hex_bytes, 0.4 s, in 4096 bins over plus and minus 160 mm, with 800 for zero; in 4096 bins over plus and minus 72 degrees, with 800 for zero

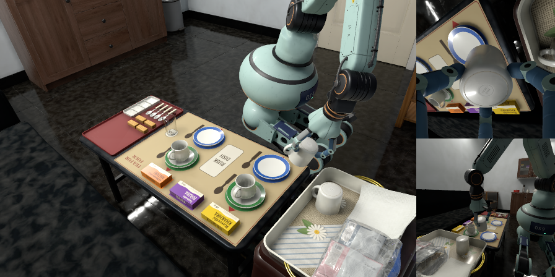R 252 623 728, -27 93 24, -20 19 -96, 58, tips 0 -36 146, 32 19 146, -33 19 146. Base. Camera 1240, -5 62 79, 100 8 0

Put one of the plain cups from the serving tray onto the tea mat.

422645B3C9AE66C53CB2C800800800800800800800800800800800800
